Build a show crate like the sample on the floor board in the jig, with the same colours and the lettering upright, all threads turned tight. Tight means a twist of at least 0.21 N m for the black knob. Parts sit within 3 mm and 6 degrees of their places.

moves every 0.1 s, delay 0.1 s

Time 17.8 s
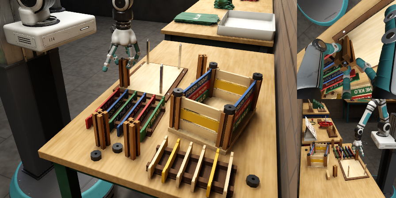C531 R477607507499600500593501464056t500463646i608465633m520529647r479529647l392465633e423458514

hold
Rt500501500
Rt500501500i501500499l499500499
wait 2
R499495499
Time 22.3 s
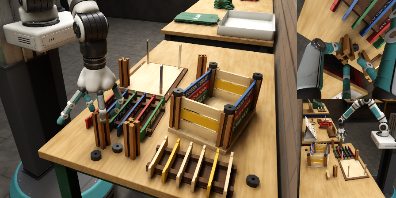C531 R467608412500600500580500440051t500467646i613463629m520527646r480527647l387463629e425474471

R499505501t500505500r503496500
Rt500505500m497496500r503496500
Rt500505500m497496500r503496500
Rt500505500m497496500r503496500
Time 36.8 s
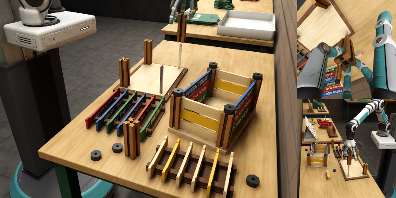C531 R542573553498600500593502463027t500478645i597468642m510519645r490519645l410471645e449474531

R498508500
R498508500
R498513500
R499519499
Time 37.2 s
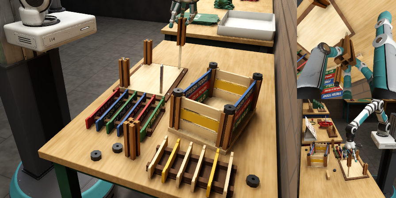C531 R542578553498600500593502463027t500478645i597468642m509519645r490519645l410471645e451476532

R499527499
R499534499
R498538500
R498538500
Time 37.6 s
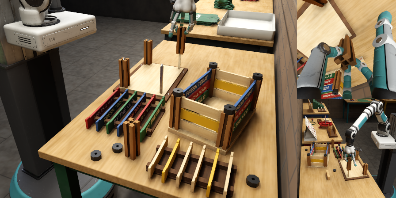C531 R542590553498600500593502463027t500478645i597468642m509519645r490519645l410471645e455481533

R499534500
R499529499
R498520499
R498511499
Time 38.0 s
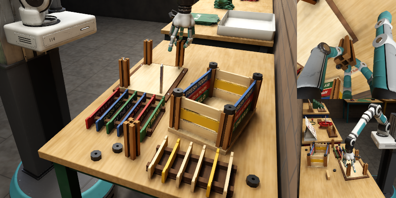C531 R542606553498600500593502463027t500478645i597468642m509519644r491519645l410471645e460486534

R499503500
R499500500
hold
hold
Rt500518490i504499497m495487493r505487493l498500499
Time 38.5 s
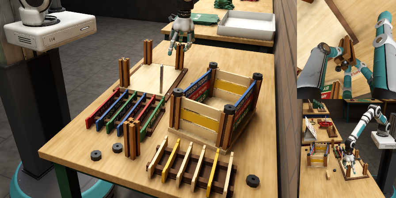C531 R542607553498600500593502463027t500478645i597468642m509519644r491519645l410471645e460486534

Rt500506496m501496498r499496498l490497495
Rt500491500i511497492m509507501r491507501l485495491
Rt500486501i517495487m512511502r488511502l482494488
Rt500485501m513512502r487512502l486495489
Rt500490501i509497492m508508501r493508501l490497492
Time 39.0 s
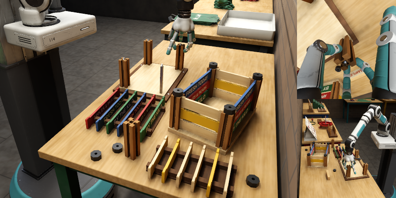C531 R542607553498600500593502463052t500465646i609465633m519527646r481527646l393465634e460486534

Rt500497500m503503500r497503500l494498495
Rt500501500
Ri502499498r501499500
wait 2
R499495500
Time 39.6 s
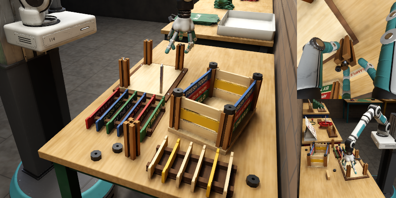C531 R542607553498600500593502463058t500463646i612464630m522531646r478530646l387463629e460486534

R499490500
R498485500
R497481497500501500500
R494476486
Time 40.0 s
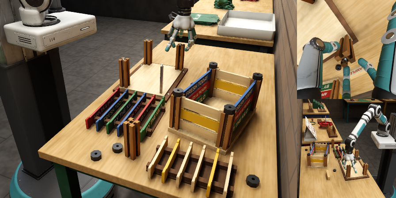C531 R542602553498600500593501463058t500463646i613463629m522531646r479530646l387463629e458484533

R490473473500502500500
R485479461500503500500
R482489452
R482495449500502500500
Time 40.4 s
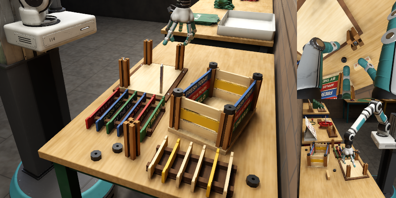C531 R536593537499600500592501460058t500463646i613463629m522531646r479530646l387463629e451476526

R482497449500502500500
R481498449500502500500
R481498449499503500500
R481498449499503500500
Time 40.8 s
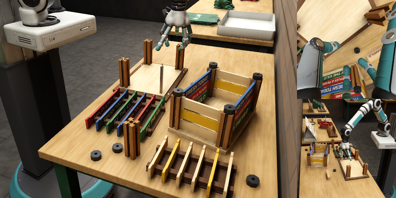C531 R529592515499600501590501456058t500463646i613463629m522531646r479530646l387463629e446471517

R481499449
R482499449500502500500
R482499449499503500500
R481499449499503500500
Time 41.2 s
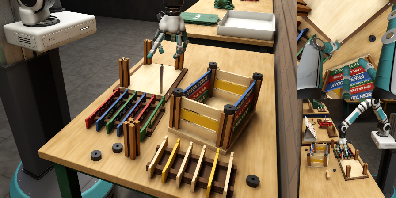C531 R522593495499600501589501454058t500463646i613463629m522531646r479530646l387463629e442468508

R481499450
R481499450500502500500
R481499449499503500500
R482499449
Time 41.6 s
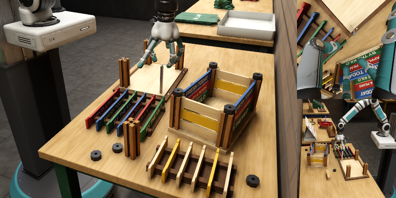C531 R515592473499600501587501451058t500463646i613463629m522531646r479530646l387463629e439468500

R482499449499502500500
R481499449500503500500
R481499449
R481499449499502500500
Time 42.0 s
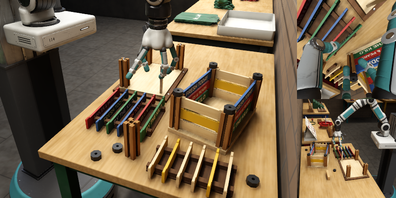C531 R506592447499600501585501448058t500463646i613463629m522531646r479530646l387463629e437470491

R482499449499503499500
R482500450
R481501450499502500500
R481502449499503500500
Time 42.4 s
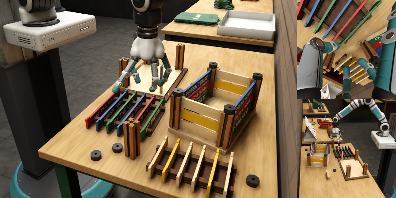C531 R500593428500600501584500445058t500463646i613463629m522531646r479530646l387463629e435473481

R482504450500503500500
R483508453500502500500
R485511458499502500500
R490513472
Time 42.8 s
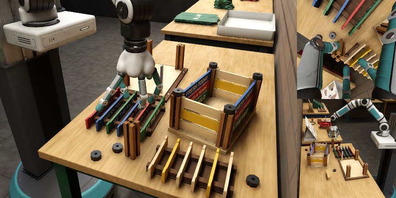C531 R493596406500600501581500442058t500463646i613463629m522531646r479530646l387463629e435481469

R494512487
R498506496
R499501500
hold
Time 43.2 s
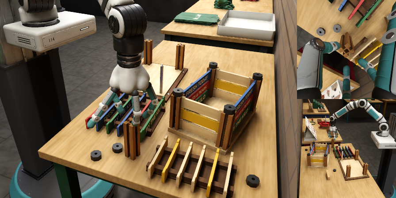C531 R491600400500600500581500441058t500463646i613463629m522531646r479530646l387463629e435483467

hold
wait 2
R500499501
R500499502
hold
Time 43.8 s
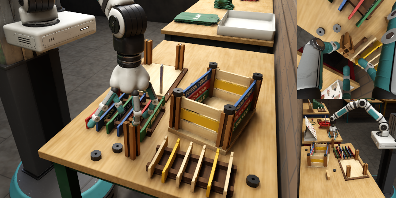C531 R491600400500600500581500441058t500463646i613463629m522531646r479530646l387463629e435483467

hold
hold
R499507501
R499515501t500501500r501499500
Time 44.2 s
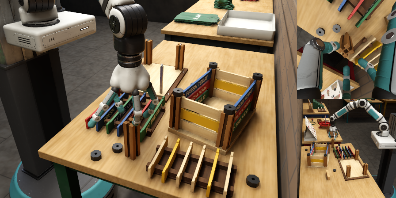C531 R491601401500600500581500441058t500463646i613463629m522531646r479530646l387463629e436483467

R499519501t500504500m498497500r503496500
R500518500
R499515500t500504500m498497500
R499510500t500504500m498497500r503496500
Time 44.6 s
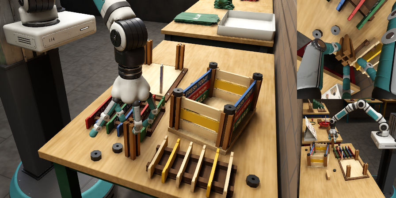C531 R491609401500600500581500441051t500467646i613463629m520528646r481526646l387463629e437487464

R499505501t500504500m498497500
Rt500504500m498497500r503496500
Rt500504500m498497500r503496500
Rt500504500m498497500r503496500
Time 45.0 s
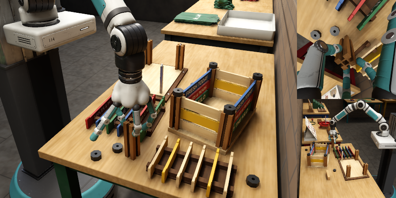C531 R491611401500600500581500441042t500472646i613463629m518525646r484522646l387463629e438488464

Rt500504500m498497500r503496500
Rt500504500m498497500r503496500
Rt500499500m498497500r500499500
Rt500499500m498497501
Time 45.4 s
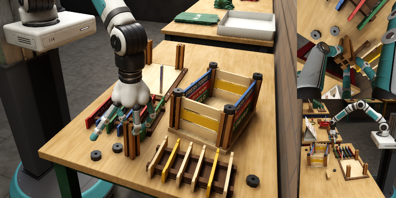C531 R491611401500600500581500441036t500474647i613463629m516522646r486520647l387463629e438488464

R499495500m498496500r499500499
R499487501m497496500
R500474502500499500500m497495500
R500460505500498500500t500505498m498497498r503497498
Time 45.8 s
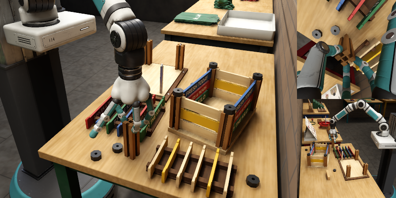C531 R491605401500600500581500442034t500473647i613463629m514519647r485520646l387463629e436485466

R502451509500497500500t500514494i497501502m493491494r508490495l503501503
R503450515500497500500t500521489i494502505m490486490r512484491l506502505
R505453521500497500500t500498502i501500499m501501502r498502502l500500499
R507457528501497500500t500494505m502503504r497504504l498499498
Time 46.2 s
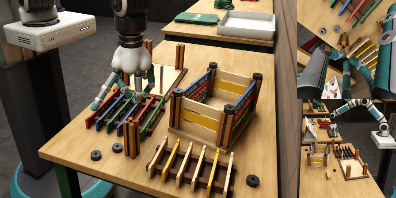C531 R493584407500600499584499446007t500489640i606466635m507508641r493509641l391465633e432475475

R510464534501497501500t500492507i507498494m503505506r497504506
R511472540500497501500t500501502m499500502r501500502
R512479545500496500500t500504500m498497500r503497500
R512486548501496500500t500505500m497496500r504495500
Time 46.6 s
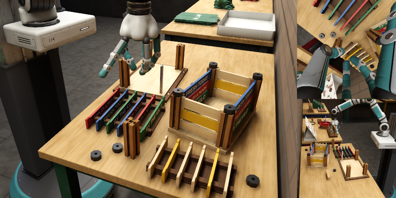C531 R498571424500600499587500450018t500482647i612464630m509513647r490514647l387463629e428467487

R513492549501497500500t500505500m497496500
R514496549501497500500t500505500m497496500r503496500
R514499549501497500500t500505500m497496500r503495499
R513500550501497500500t500505500m497495500r504495499
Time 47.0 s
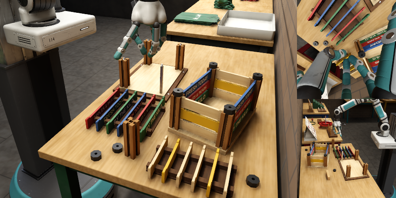C531 R505570449499600500589501455006t500488647i613464629m507508647r493509647l387463629e427463496

R513499550500497500500t500505500m496495501r504495499
R513499549500497500500t500505500m495495502r505494502
R513499549501497500500t500505500
R513499549501497500500t500507496i499500501m491491496r507493495l501501501
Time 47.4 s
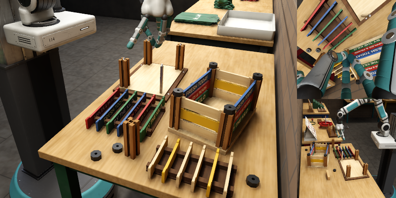C531 R511570471499600500591501459000t500493647i613464629m506506651r493506651l387463629e427461504

R513499548501497500500t500516489i496501503m486483489r513485487l504502504
R512499545501497500500t500518487i492502507m484482487r515483486l506502506
R509499536t500511493m489489492r511489493l506502505
R505499524501498499500t500503498i494502505m493496496r506495497l506502505
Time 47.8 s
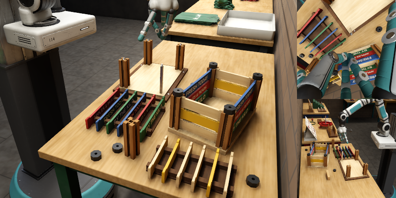C531 R516570489499600500593501462000t500495646i606465635m506503650r494504650l393465634e428461509

R502499513t500501499i494502505m495497498r505497498l506502505
Ri497501502l506502505
R499499501i499500500m494497497l503501502
Ri502500498l498499499
